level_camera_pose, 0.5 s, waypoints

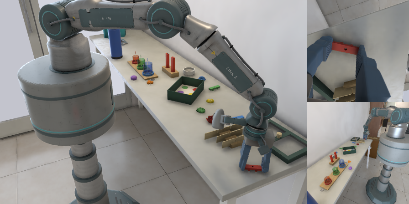R 287 668 690, -9 100 1, -98 -9 17, 56. Base. Camera 685, -2 51 86, 100 4 0
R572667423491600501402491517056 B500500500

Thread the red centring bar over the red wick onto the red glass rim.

R572657422491600501402491517050
